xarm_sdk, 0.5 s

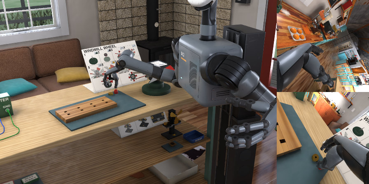R 366 -661 76, 2 -2 -100, 79 -61 3, 42, tips 17 17 124, 26 76 125, 6 77 125, -13 40 67. L 236 529 408, 89 -45 -1, -42 -84 34, 96, tips 17 13 122, 29 -106 124, 6 -107 125, -18 -107 121. Base. Camera 623 1163 772, -21 -90 -38, -97 24 -3
right.set_servo_cartesian([365.9, -660.6, 75.6, 178.6, 0.3, 52.2])
right.set_gripper_position(376)
right.move_thumb(17.1, 17.4, 123.9)
right.move_index(26.2, 76.1, 125.0)
right.move_middle(5.6, 76.6, 124.8)
right.move_ring(-13.1, 40.3, 66.9)
left.set_servo_cartesian([235.6, 529.3, 408.3, 91.3, -70.1, 62.0])
left.set_gripper_position(850)
left.move_thumb(16.8, 12.6, 122.0)
left.move_index(29.1, -105.9, 123.5)
left.move_middle(5.6, -106.9, 124.6)
left.move_ring(-18.0, -107.0, 121.0)
base.move(0.0, 0.0, 0.0)

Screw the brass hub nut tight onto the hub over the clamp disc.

right.set_servo_cartesian([372.1, -660.8, 49.5, 179.7, -0.1, 53.6])
right.set_gripper_position(377)
right.move_thumb(17.1, 17.1, 123.9)
right.move_index(25.9, 76.1, 124.9)
right.move_middle(5.6, 76.7, 124.7)
right.move_ring(-13.1, 40.2, 67.2)
left.set_servo_cartesian([235.3, 529.7, 408.2, 91.2, -70.1, 62.1])
base.move(0.0, -0.1, 0.0)
